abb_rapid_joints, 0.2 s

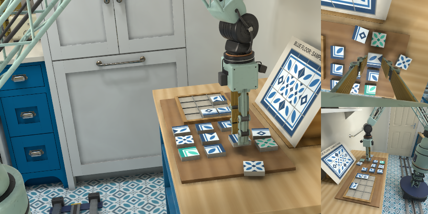R joints -22 43 103 0 34 22, 752 298 73, 1 0 -100, 1 -100 0, 57. Torso joints 153. Camera 420 -867 667, 7 92 -38, 99 -11 -8
MoveAbsJ [-22.4,43.1,102.6,0.1,33.8,21.8], vmax, fine, tool0;
g_MoveTo 57.1;
Set_torso [153.3];

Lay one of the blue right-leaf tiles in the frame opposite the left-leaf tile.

MoveAbsJ [-24.7,42.0,101.2,0.0,36.6,24.1], vmax, fine, tool0;
g_MoveTo 52.5;
